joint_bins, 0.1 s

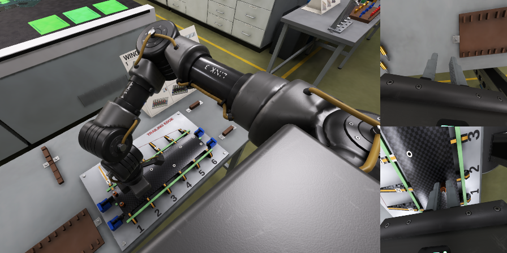R joints 89 3 -115 116 -68 -12 108, 369 -50 915, 1 0 -100, -100 -6 -1, 11. L joints 95 72 -111 123 -76 -7 -57, 371 449 973, 0 0 -100, -29 -96 0, 26. Torso joints 830. Base. Camera 108 -47 1518, 48 -39 -79, -63 -78 0

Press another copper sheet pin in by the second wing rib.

128 127 128 127 127 130 128 66 128 128 128 128 128 128 128 60 128 128 128 128
